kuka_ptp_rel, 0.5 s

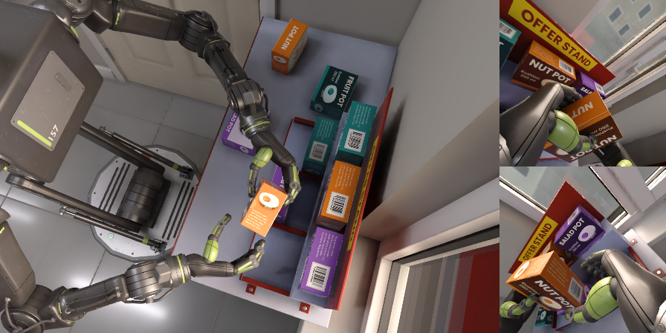R joints 17 37 -23 113 50 -35 92, 532 -109 195, 27 95 -13, 92 -30 -27, 75, tips 15 2 124, 21 92 125, 4 93 125, -12 93 122, -28 94 107. L joints 44 28 -45 99 57 -32 84, 564 -27 246, 3 -99 -17, -99 -5 13, 52, tips 15 -14 124, 21 -82 125, 4 -81 125, -12 -81 121, -28 -90 108. Torso joints 431. Base. Camera 634 -223 1030, -15 30 -94, 95 31 -6

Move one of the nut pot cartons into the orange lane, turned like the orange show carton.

R: PTP_REL {A1 2.74, A2 -0.93, A3 -2.40, A4 -2.73, A5 2.30, A6 1.79, A7 -3.12}
R: GRIP(74.0)
R: SET_thumb({thumb_x 0.1, thumb_y 2.4, thumb_z 0.0})
R: SET_index({index_x -0.1, index_y -2.2, index_z 0.0})
R: SET_middle({middle_x 0.0, middle_y -1.7, middle_z 0.0})
R: SET_ring({ring_x 0.1, ring_y -2.6, ring_z 0.0})
R: SET_little({little_x 0.1, little_y -2.6, little_z 1.0})
L: PTP_REL {A1 0.03, A2 0.02, A3 -0.03, A4 -0.08, A5 0.12, A6 0.05, A7 -0.08}
L: GRIP(37.7)
